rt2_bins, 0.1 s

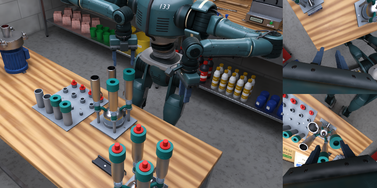R 355 20 339, 0 1 -100, -69 72 1, 63. L 357 323 306, 0 0 -100, -62 -79 0, 38. Base. Camera 1140 658 949, -65 -45 -61, -59 81 4

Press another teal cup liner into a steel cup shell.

0 134 111 126 128 128 128 108 128 128 128 128 128 128 167 128 128 128
